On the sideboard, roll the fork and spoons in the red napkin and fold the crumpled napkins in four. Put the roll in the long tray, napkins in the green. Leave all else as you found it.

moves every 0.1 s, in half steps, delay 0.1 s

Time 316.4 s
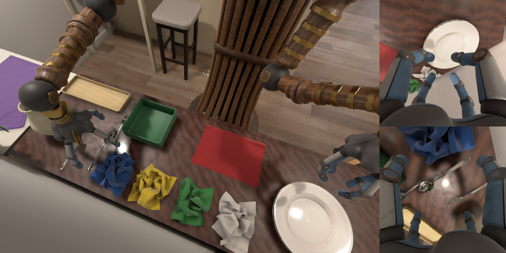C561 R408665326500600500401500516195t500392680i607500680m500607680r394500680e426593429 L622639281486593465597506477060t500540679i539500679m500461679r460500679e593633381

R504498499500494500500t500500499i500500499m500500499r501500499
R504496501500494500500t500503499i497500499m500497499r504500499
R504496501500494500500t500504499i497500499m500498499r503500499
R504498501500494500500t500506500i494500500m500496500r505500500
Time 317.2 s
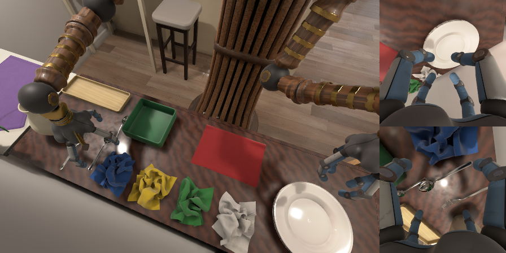C561 R409665326501600501400501508176t500402679i598500679m500598679r403500679e426592428 L622639281486593465597506477060t500540679i539500679m500461679r460500679e593633381

R502498501500496500500t500502500i496500500m500496500r505500500
R504496501500496500500t500504500i496500500m500496500r505500500
R504496501500494500500t500508500i496500500m500496500r505500500
R504498499500494500500t500505500i496500500m500496500r505500500
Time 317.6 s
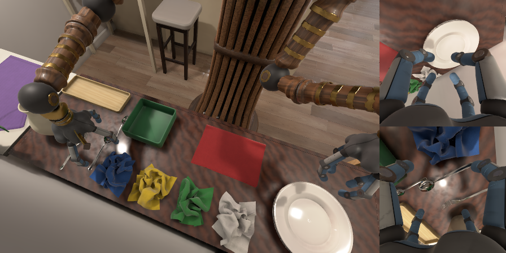C561 R409665326501600501400501504167t500406679i593500679m500594679r409500679e425592428 L622638281486593465597506477060t500540679i539500679m500461679r460500679e593633381

R504498499502494500500t500507500i496500500m500496500r505500500
R504498501502494500500t500502500i496500500m500495500r505500500
R504498501500494500500t500503500i495500500m500495500r505500500
R504498501500496500500t500502500i495500500m500494500r506500500
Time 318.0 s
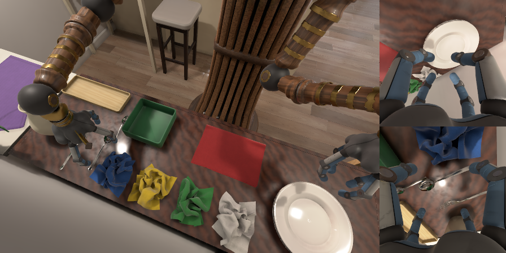C561 R410665325501600502400501499155t500413679i588500679m500588679r415500679e425591427 L622639281486593465597506477060t500540679i539500679m500461679r460500679e593633381

R504496499500496500500t500507500i495500500m500495500
R504496499500494500500t500504500i495500500m500495500r505500500
R504498501500494500500t500507500i495500500m500495500r504500500
R504498501500494500500t500502500i495500500m500495500r505500500
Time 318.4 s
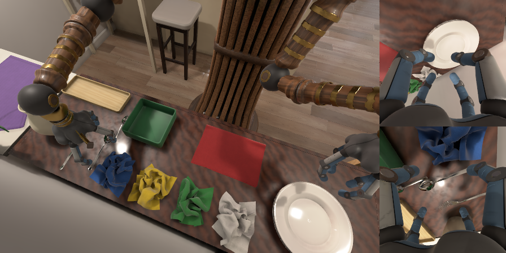C561 R410665325501600502400502495144t500419679i582500679m500582679r421500679e425591427 L622639281486593465597506477060t500540679i539500679m500461679r460500679e593633381

R504498499502494500500t500506500i495500500m500495500r504500500
R504498499502494500500t500503500i495500500m500495500r505500500
R504498501500494500500t500507500i495500500m500495500r505500500
R504498501500494500500t500503500i495500500m500495500r505500500
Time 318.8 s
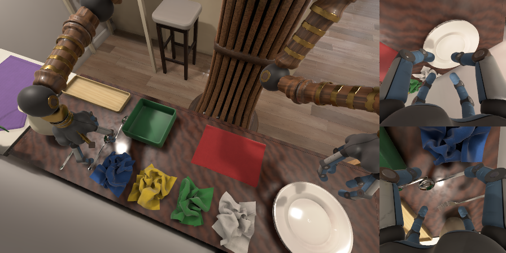C561 R410665325502600503401502490132t500424679i577500679m500576679r426500679e425590426 L622639281486593465597506477060t500540679i539500679m500461679r460500679e593633381

R504496501500496500500t500504500i495500500m500495500r504500500
R506496501500496500500t500504500i495500500m500495500r505500500e496490491
R504498501500494500500t500505500i495500500m500495500r505500500
R502498500500494500500t500505500i495500500m500495500r505500500
